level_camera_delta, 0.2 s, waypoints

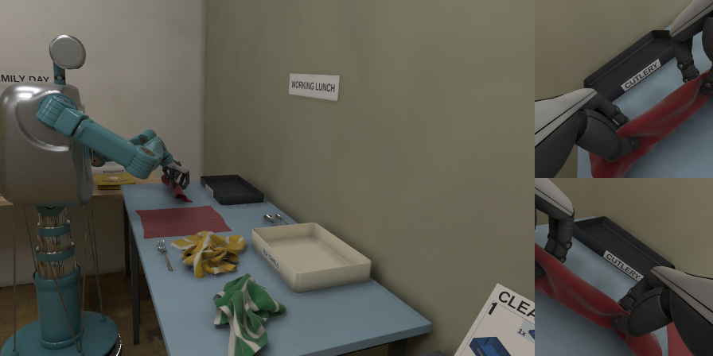R -363 500 1757, -7 99 16, 93 0 38, 2, tips 13 35 125, 20 51 126, 4 53 125. L -418 500 1879, 6 99 -16, -92 0 -38, 4, tips 17 -34 124, 22 -55 126, 3 -50 126. Base. Camera 551, 1 24 97, 100 -5 0

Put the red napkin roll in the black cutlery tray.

R500494500500500500498t503516495i499488496m500497499 L500494499500500500496t499487496i498509497m501506497
